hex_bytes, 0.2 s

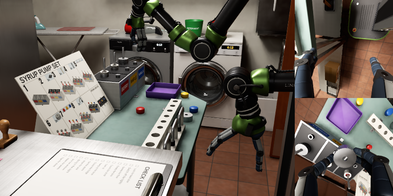R -48 285 1479, 1 100 0, 45 -1 -89, 43, tips 0 -29 144, 12 31 146, -12 31 146. L 254 494 820, -25 97 6, 93 25 -26, 126, tips 0 75 145, 12 -74 147, -12 -74 147. Base. Camera 1340, 0 34 94, 100 1 0

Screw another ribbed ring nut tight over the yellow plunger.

6866397CD7F7801676C778008008008008008008008008008017FC801800800800000800800800800800800800800800800800800
